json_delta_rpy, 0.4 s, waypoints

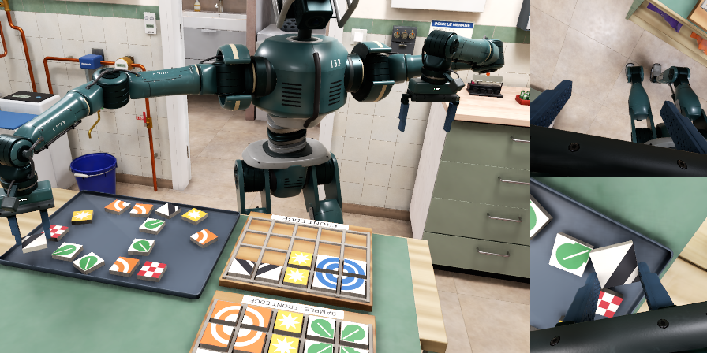R 330 -726 57, -1 -1 -100, 20 -98 1, 47. L 320 241 244, 0 1 -100, -22 -98 0, 110. Base. Camera 1247 -456 640, -85 25 -46, 26 96 3

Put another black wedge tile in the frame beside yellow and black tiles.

{"right": {"position": {"x": 45.3, "y": 151.2, "z": 8.4}, "rotation": {"roll": 0.1, "pitch": -0.1, "yaw": 15.3}, "grip": 0.35}, "left": {"position": {"x": -0.2, "y": 0.2, "z": 0.2}}, "base": {"forward": -0.2, "left": -0.1, "turn_left": 0.0}}
